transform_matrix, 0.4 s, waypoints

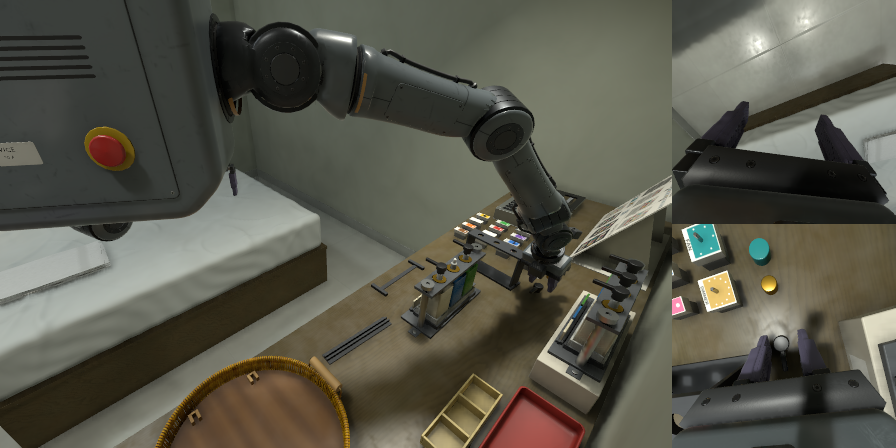R 137 -891 838, 18 -37 -91, -89 -46 1, 38. L 505 -1 1004, 0 0 -100, 0 100 0, 94. Base. Camera -453 -250 1423, 85 -11 -51, -13 -99 -1
right matrix: 0.422 -0.888 0.185 0.137 -0.809 -0.460 -0.366 -0.891 0.410 0.005 -0.912 0.838; gripper: 0.038
left matrix: -1.000 0.000 0.000 0.505 0.000 1.000 0.000 -0.001 0.000 0.000 -1.000 1.004; gripper: 0.094
base: 0.000 0.000 0.000

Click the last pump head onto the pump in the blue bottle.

right matrix: 0.420 -0.888 0.184 0.137 -0.809 -0.459 -0.367 -0.891 0.411 0.005 -0.912 0.820
left matrix: -1.000 0.000 0.000 0.505 0.000 1.000 0.000 -0.001 0.000 0.000 -1.000 1.003
